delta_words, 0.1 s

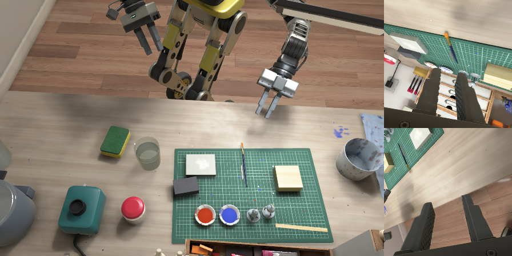R -117 623 703, 38 77 -51, -81 54 22, 36. L 218 730 539, -41 61 -68, 91 19 -37, 20. Camera 832, 0 83 55, 100 0 0

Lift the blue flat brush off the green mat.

R right 14 down 7 near 19 tipnear 9 ccw 3 tipright 3 L left 10 down 20 near 42 tipaway 6 ccw 6
